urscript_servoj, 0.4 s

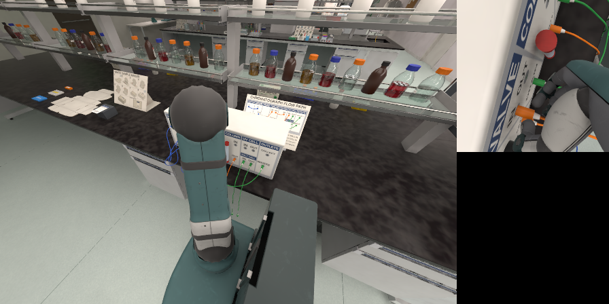R joints 60 12 123 18 146, 324 -448 996, 69 -53 -49, -55 6 -84, 11, tips 17 28 106, 17 66 108, 7 43 74. Torso joints 606. Base. Head -66 46. Camera -27 99 1559, 29 -64 -72, -91 -41 0
servoj([1.0502, 0.2031, 2.1521, 0.3220, 2.5542])
rq_move(225)
set_thumb([0.017, 0.028, 0.106])
set_index([0.017, 0.066, 0.108])
set_middle([0.007, 0.043, 0.074])
set_torso([0.606])
set_base([0.000, 0.000, 0.0000])
set_head([-1.1492, 0.7981])

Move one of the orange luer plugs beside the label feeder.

servoj([1.0139, 0.0128, 2.3012, 0.3299, 2.4833])
rq_move(224)
set_thumb([0.016, 0.028, 0.106])
set_index([0.017, 0.065, 0.107])
set_head([-1.1465, 0.7980])
